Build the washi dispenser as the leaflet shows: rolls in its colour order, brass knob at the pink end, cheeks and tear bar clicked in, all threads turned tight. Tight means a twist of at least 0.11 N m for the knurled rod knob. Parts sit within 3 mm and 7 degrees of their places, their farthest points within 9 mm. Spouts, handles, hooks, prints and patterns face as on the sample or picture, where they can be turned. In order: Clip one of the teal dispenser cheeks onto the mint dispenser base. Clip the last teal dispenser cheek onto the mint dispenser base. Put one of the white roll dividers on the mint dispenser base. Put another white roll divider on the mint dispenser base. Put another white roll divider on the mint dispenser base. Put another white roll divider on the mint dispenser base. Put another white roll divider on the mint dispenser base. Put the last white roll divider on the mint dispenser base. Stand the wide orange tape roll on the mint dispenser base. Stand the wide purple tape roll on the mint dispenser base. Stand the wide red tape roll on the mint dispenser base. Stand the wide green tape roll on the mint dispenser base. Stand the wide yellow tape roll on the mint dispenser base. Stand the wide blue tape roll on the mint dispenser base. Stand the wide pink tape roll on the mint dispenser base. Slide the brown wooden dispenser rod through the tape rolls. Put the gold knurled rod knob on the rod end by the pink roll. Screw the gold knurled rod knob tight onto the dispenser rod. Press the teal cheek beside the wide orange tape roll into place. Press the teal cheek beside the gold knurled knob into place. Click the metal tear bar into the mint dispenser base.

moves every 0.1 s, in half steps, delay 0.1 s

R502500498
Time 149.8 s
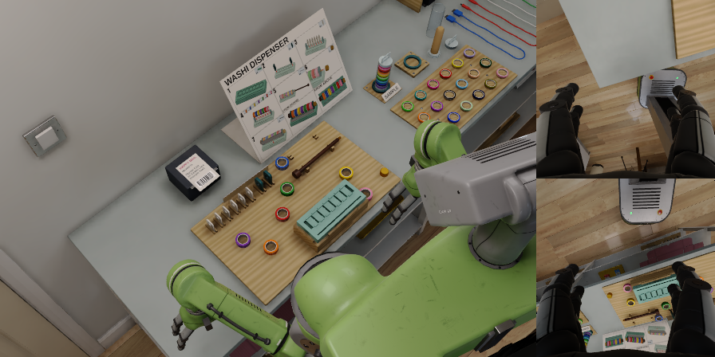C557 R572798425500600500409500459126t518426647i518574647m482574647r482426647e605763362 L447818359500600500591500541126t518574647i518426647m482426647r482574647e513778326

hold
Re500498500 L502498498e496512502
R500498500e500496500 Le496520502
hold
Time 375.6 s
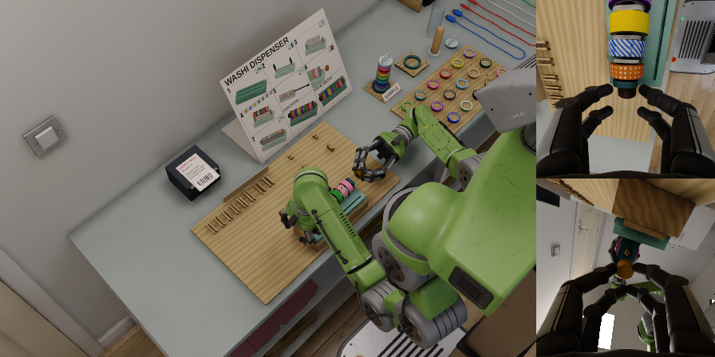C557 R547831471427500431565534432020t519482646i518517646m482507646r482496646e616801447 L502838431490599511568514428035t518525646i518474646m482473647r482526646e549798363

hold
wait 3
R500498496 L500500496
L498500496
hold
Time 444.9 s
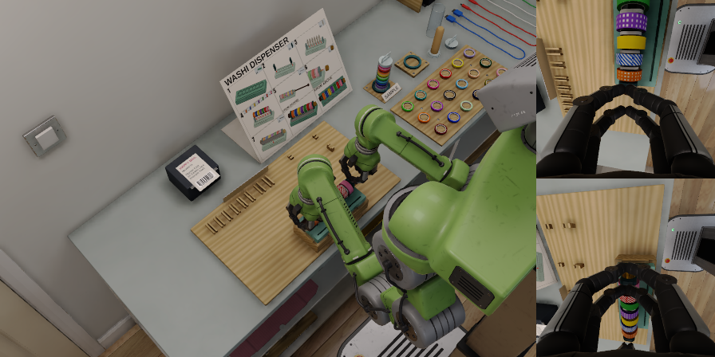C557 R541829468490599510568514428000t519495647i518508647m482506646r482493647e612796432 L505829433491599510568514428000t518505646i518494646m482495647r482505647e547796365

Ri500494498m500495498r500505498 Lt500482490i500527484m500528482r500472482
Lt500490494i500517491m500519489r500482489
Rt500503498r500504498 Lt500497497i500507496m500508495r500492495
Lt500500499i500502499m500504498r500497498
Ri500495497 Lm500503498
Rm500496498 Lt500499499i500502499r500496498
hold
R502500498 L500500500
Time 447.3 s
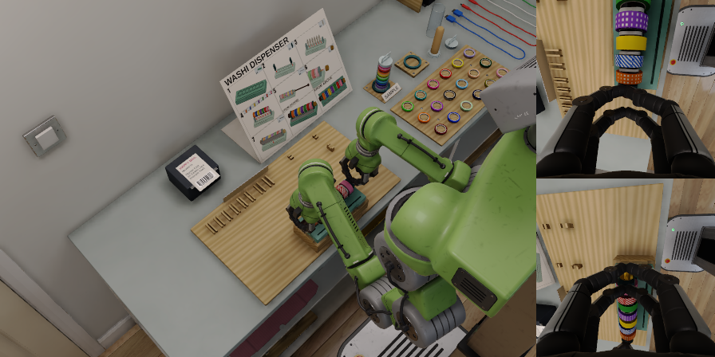C557 R542830467490599510568514428000t519495646i518508646m482506646r482493646e613796432 L505832433490599512568516428000t518503643i518494644m482495644r482505644e548798365

R498516502m500497499 L500542498m500500502
R498520504 Lr500498500
R498524504m500499500 L500540498t501503503
R496528504 L500534498t501503503i500501502
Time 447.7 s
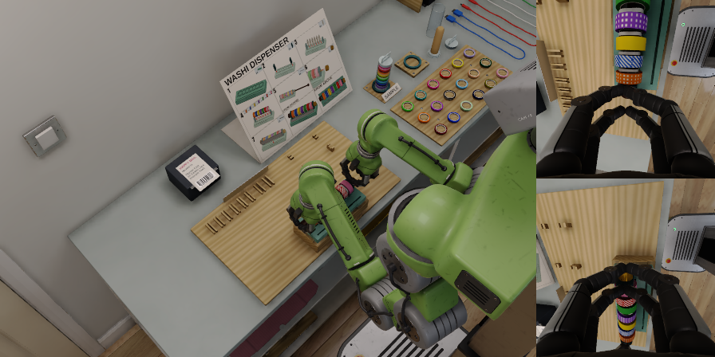C557 R542831467489599511568515428000t519495646i518508646m482504644r482492646e613797432 L505832433490599514568517428000t518502643i518492645m482493648r482507647e548798364

R496532504 L500524498t501502504i500497502m500503499r500497499
R498536504 L498514500
R498538504m500499501r500503500 L498504500t500495497i500517493m500521489r500479489
R498538502 L496498502t500482488i500537478m500538474r500462474
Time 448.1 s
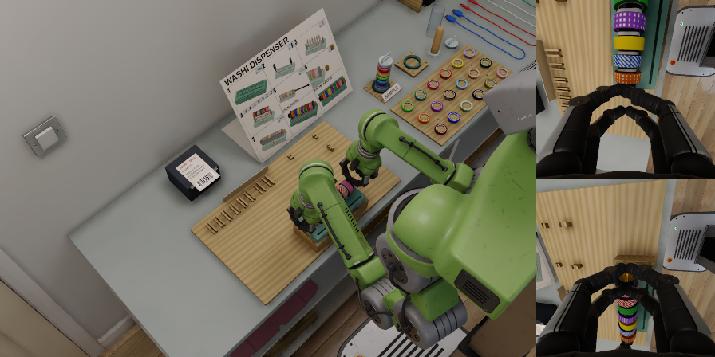C557 R542832467488599510568516428000t519495646i518508646m482505643r482493644e614797432 L505831433490599512568515428000t518501644i518489646m482494647r482506647e548798365

R500536502m500499502 L496492502t500472478i500548462m500547458r500453458
R500528502
R500518502r500501502 Li500544463r500454459
R500510500m500500502 L496500504
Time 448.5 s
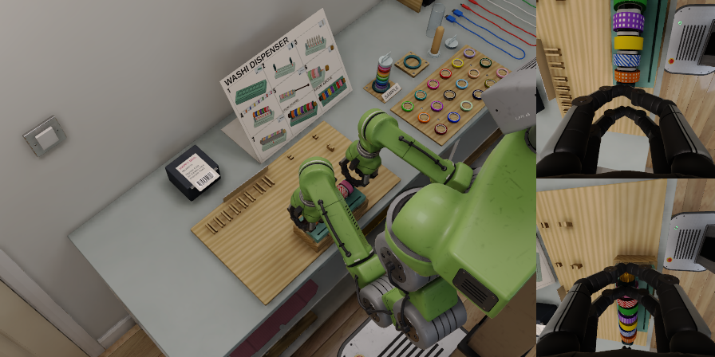C557 R541832467488599510568516428000t519495646i518508646m482505642r482493643e614797431 L505830433490599511568514428000t518501644i518493645m482495647r482504646e547797365

R500508500r500501501
hold
Rm500500501
R500500500500500500500r500500501 Lt500473479i500544464r500455460
Lt500474479i500543464m500545459r500456460
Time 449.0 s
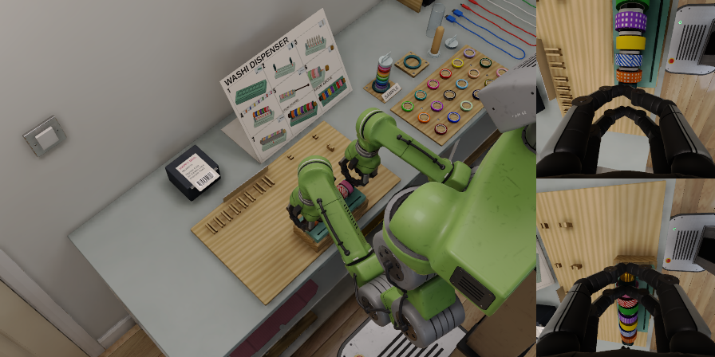C557 R541832468489599510568515428000t519495646i518508646m482506643r482493644e613797432 L505830433490599510568514428000t518501644i518493645m482495647r482504646e547797365

Rr500501500 Li500542464m500544459r500457460
R502502498 Lt501475480
Rm500499500 Lt501476480i500541464m500543459r500458460
Ri500497499r500502499 Lt500477479i500540464m500542459r500459460
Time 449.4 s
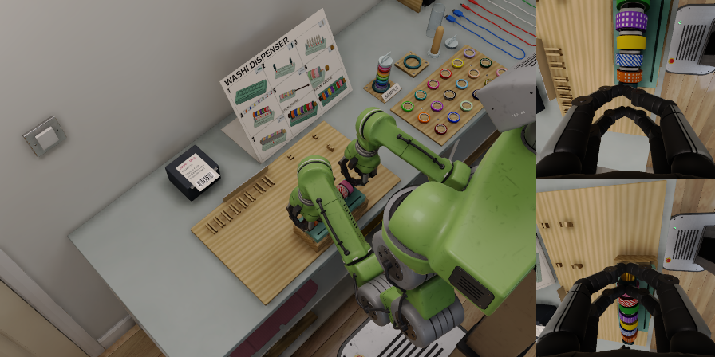C557 R541831468489599510568515428000t519495646i518508646m482506644r482492645e613797432 L505830433491599510568514428000t518501643i518493645m482495646r482504646e547797365

R502486498t500497500i500501500m500503501r500498500 L502484498t500482485i500533473m500535468r500465469
R502466500t500484501i500514501m500516503r500485502 L502464500t500499496i500513491m500513488r500487489
R507450512500508502500t500473500i500525501m500527502r500474501 L496458504498512502500t500516503i500489503m500488501r500513501
R518444529498520504500t500476500i500524501m500525501r500476501 L489466511496528504500t500519504i500482505m500482503r500520503
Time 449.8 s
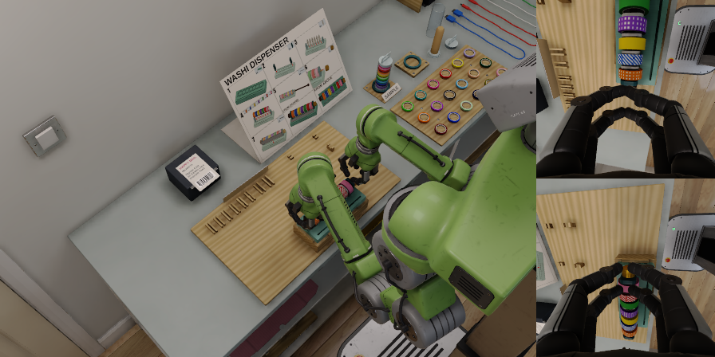C557 R541827468489599510568515428015t519484647i518515647m482515646r482484647e613796432 L504826433490599510568514428000t518506641i518495643m482494643r482505643e547795366

R532450560496538506500i500515500m500515500 L479478519494546504500m500483504
R544460589495554510500r500494500 L472490528494558506500t500506502i500491502m500491502r500509502
R553472607495564512500t500499500m500501500r500499500 L468500532495564508500t500500501i500499500m500498501r500502501
R556480613495564512500t500501500 L468506532495566508500t500498501m500501500r500498501
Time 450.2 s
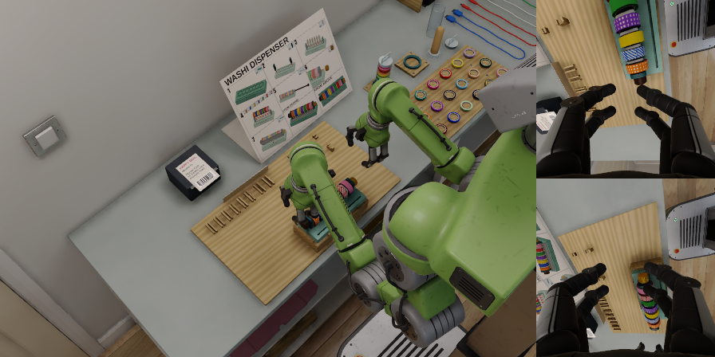C557 R548818482486599510543515411053t519465647i518534647m482534647r482465647e612791434 L500822438490599510539513409028t518523645i518478648m482478647r482522646e543791371

R558484614495566512500i500500499 L468508530493566509500t500497500i500502499m500502500
R558486612495566512500 L470510530493566509500i500502500m500503500r500497500
R558486612495566512500i500499500m500499500r500501500 L470512530495566508500t500498501i500502500
R558486614495566512500t500501500i500499500 L468514530495566508500i500502500m500502500
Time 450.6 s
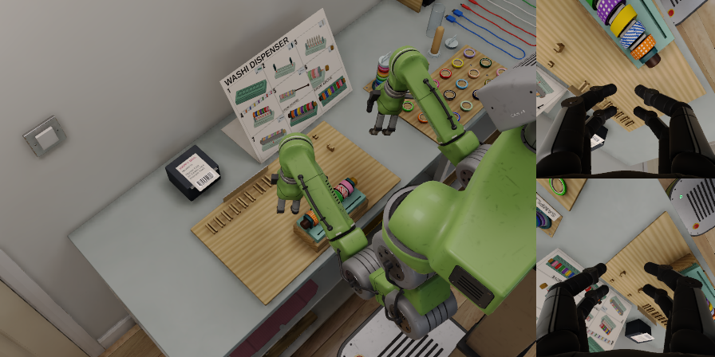C557 R560815505483598512496512401052t519466647i518534646m482534647r482466647e612788441 L493824445489599509492509401023t518520646i518480647m482480647r482520647e539789378

R558488614497566512500m500499500 L468514530495566508500r500499500
R556490613497566510500 L468514530495566508500t500499500m500501500r500499500
R553492607497562510500 L470516530495566508500i500501500m500501500r500499500
R549492599497558510500 L470516530495566508500r500499500
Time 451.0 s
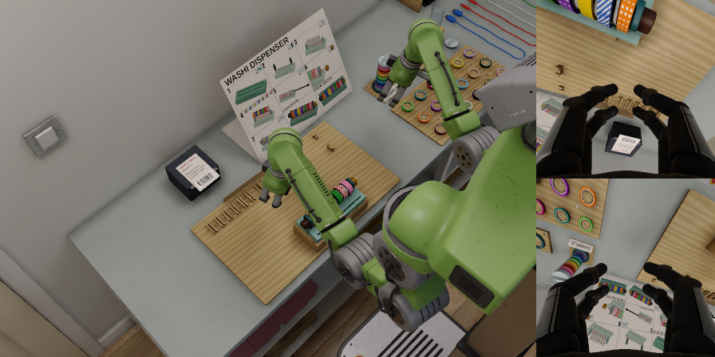C557 R572812529481597516451505413051t519467647i518533647m482534647r482466647e611784452 L486827452489599510447503415021t518518647i518481647m482481647r482519647e535788383

R539494578497546508500 L468516530493566509500t500499500i500502500m500501500r500498500
R528494552498532506500 L468516528493564509500m500501500
R514496527502518504500 L468516528495564508500r500499500
L470518526495566508500
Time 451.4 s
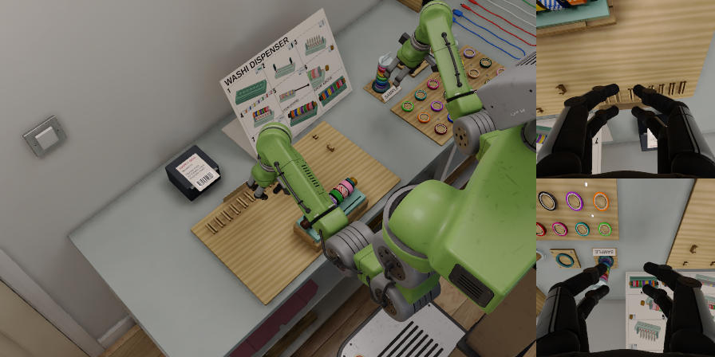C557 R579812544481596519428500430050t519467647i518533647m482533647r482466647e612781463 L479831459488599510414495449018t518517647i518483647m482482647r482517647e530786389

R500498498e498504500 L470518526495566508500e480482523
L470518526495566508500
L468518528495566508500
L470520528495566508500
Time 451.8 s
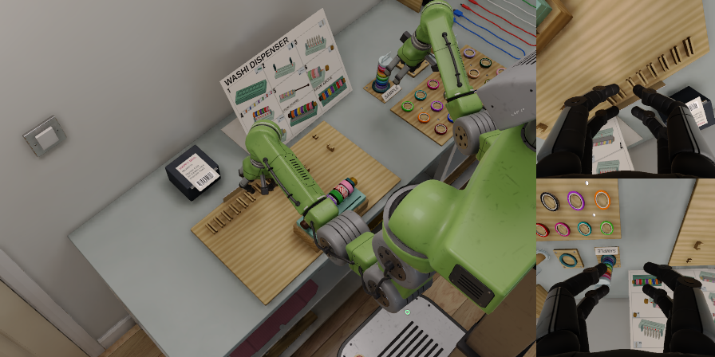C557 R579811544481596521427500432050t519467647i518533647m482533647r482466647e612781463 L473835465488599511401489494018t518517647i518483647m482483647r482517647e526782395

L470520528495564508500
L472522526495564508500
L474524526495566508500
L476528524495566508500
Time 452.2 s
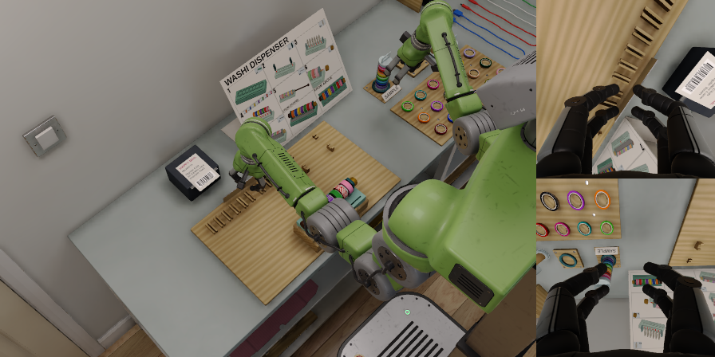C557 R579812544481596521427500432050t519467647i518533647m482533647r482466647e612781463 L467840471489599512410485540018t518517647i518483647m482483647r482517647e521779401

L477526520497558508500
L481524513496548506500
L488524507498534504500
L496524502
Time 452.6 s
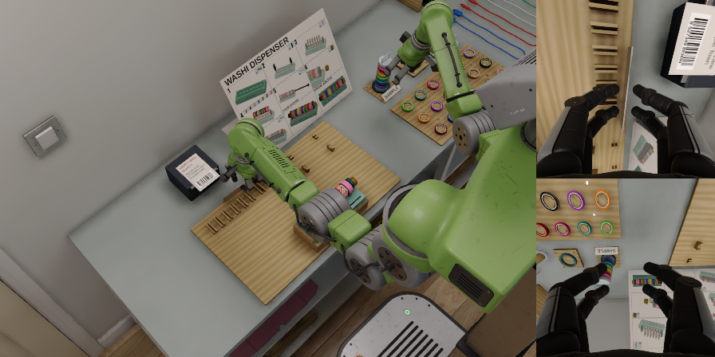C557 R579812544481596521427500432050t519467647i518533647m482533647r482466647e612781463 L462846476489599513433483572018t518517647i518483647m482483647r482517647e516776406

L500518498500506502500
L502508498
hold
hold
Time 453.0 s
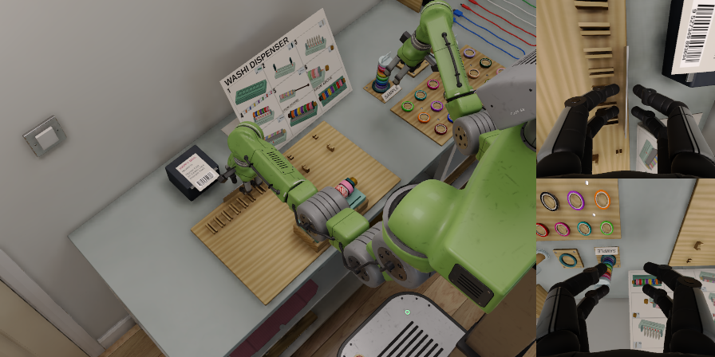C557 R579812544481596521427500432050t519467647i518533647m482533647r482466647e612781463 L462849476489599513437483576018t518517647i518483647m482483647r482517647e515776406

hold
R500498498 L500506500502498500500
L498514502
L498518500
L498516500
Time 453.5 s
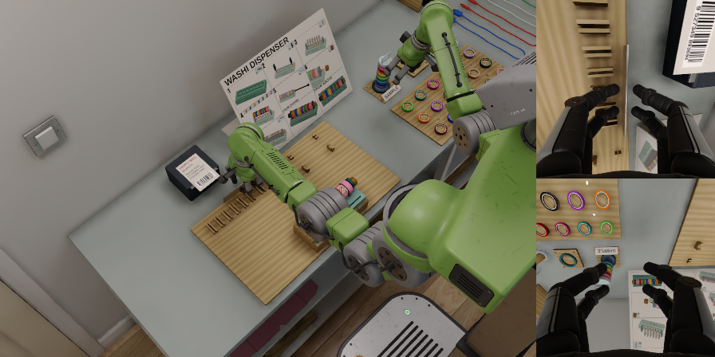C557 R579812544481596521427500432050t519467647i518533647m482533647r482466647e612781463 L462851477489598513436482575018t518517647i518483647m482483647r482517647e515776407

L500516500
L500512500500500500500
hold
L500500498
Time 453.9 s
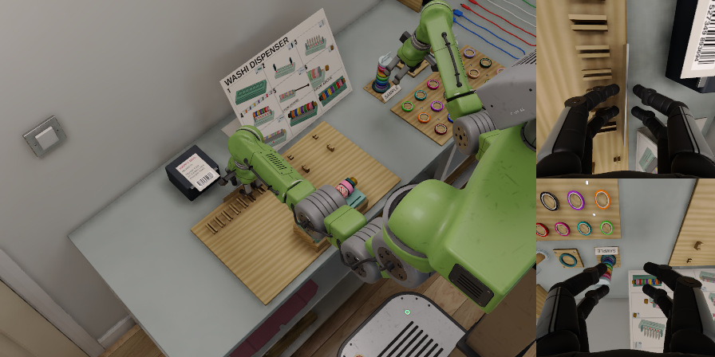C557 R579812544481596521427500432050t519467647i518533647m482533647r482466647e612781463 L461854477489598513436483575018t518517647i518483647m482483647r482517647e514776408

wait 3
Lt500497500i500504500m500503500r500497500
Lt500495500i500506500m500505500r500495500
Lt500495500i500506500m500505500r500495500
Lt500495500i500506500m500505500r500495500
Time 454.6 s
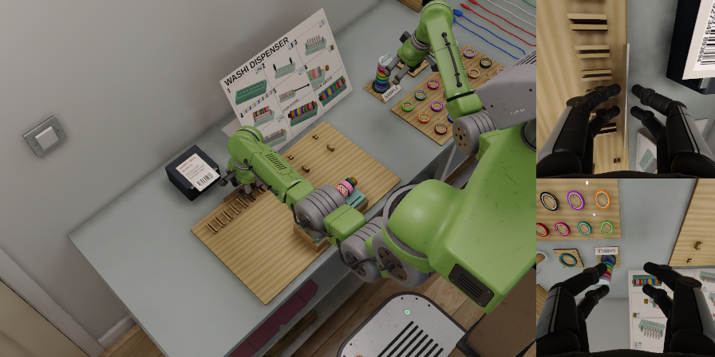C557 R579812544481596521427500432050t519467647i518533647m482533647r482466647e612781463 L461855477489598513436483575012t518515647i518486647m482485647r482515647e514776408

Lt500495500i500506500m500505500r500495500
Lt500495500i500506500m500505500r500495500
Lt500495500m500505500r500494500
Lt500499499i500504498m500501499r500498499
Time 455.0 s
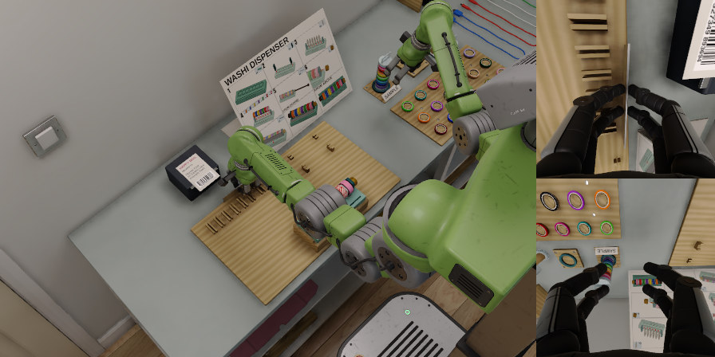C557 R579812544481596521427500432050t519467647i518533647m482533647r482466647e612781463 L461855477489598513436482575001t518509647i518492648m482491647r482509647e514776408

Lt500493496i500513493m500510495r500490495
Lt500487493i500522488m500519490r500481490
Lt500482491i500526485m500524487r500477487
Lt500483491i500525486
